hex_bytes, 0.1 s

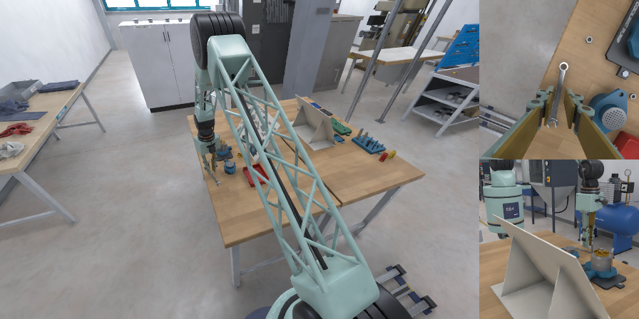R -174 801 810, 1 100 0, 80 0 60, 24. Camera 858, 0 66 75, 100 0 0

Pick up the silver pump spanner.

7FC7FB85A800800800DDA
